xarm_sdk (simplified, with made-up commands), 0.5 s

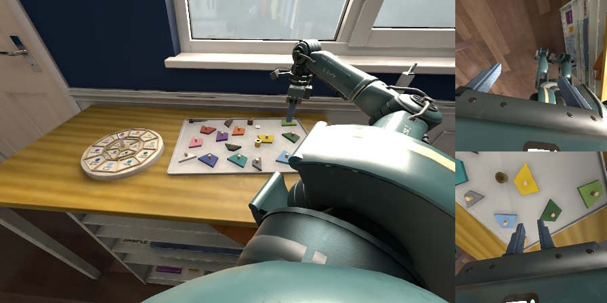R 255 -662 132, 0 1 -100, 27 -96 -1, 25. L 276 312 423, 0 0 -100, 0 -100 0, 110. Base. Head -52 40. Camera 81 -67 447, 47 -60 -64, -79 -61 0
right.set_servo_cartesian([254.6, -662.3, 132.0, -179.6, -0.1, 15.8])
right.set_gripper_position(194)
left.set_servo_cartesian([276.3, 311.6, 423.3, 180.0, 0.0, 0.0])
left.set_gripper_position(850)
base.move(0.0, 0.0, 0.0)
head.move(-52.1, 40.0)

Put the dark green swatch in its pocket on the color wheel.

right.set_servo_cartesian([245.3, -740.7, 96.6, -180.0, -0.3, 7.9])
left.set_servo_cartesian([276.5, 311.5, 423.4, 180.0, 0.0, 0.0])
base.move(-0.1, 0.0, 0.0)
